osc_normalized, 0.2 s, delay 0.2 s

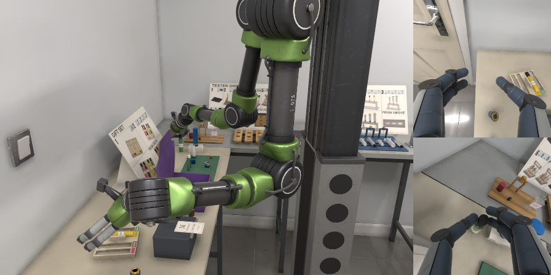R 424 -699 948, 7 -78 -62, -87 -35 35, 14, tips 0 -16 145, 12 15 147, -12 15 147. L 503 328 1069, 75 -14 -64, -18 -98 0, 49, tips 0 34 145, 12 -32 147, -12 -33 146. Base. Camera 216 977 1531, 4 -94 -34, -100 -3 -2

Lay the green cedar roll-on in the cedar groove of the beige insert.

[0.000, 0.000, 0.000, 0.000, 0.000, 0.000, 1.00, 0.000, 0.026, -0.013, 0.000, -0.024, -0.008, 0.000, -0.025, -0.009, 0.000, 0.000, 0.000, 0.000, 0.000, 0.000, 0.21, 0.000, 0.000, 0.000, 0.000, 0.000, 0.000, 0.000, 0.000, 0.000, 0.000, 0.000, 0.000]
